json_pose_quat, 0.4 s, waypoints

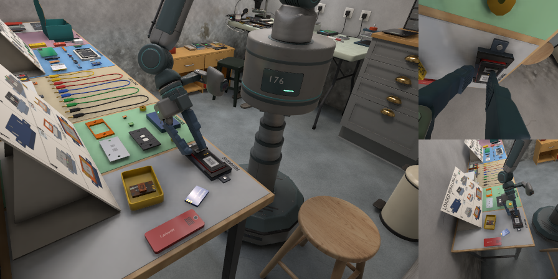R 594 -177 842, 27 59 -76, -80 57 16, 29. Base. Camera 1139 -5 1249, -80 -21 -56, -29 96 5
{"arm": {"position": [0.594, -0.177, 0.842], "rotation": [0.264, -0.404, 0.847, 0.222], "gripper": 0.029}, "base": [0.000, 0.000, 0.000]}

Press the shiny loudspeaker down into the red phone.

{"arm": {"position": [0.613, -0.169, 0.855], "rotation": [0.255, -0.348, 0.879, 0.203], "gripper": 0.032}}
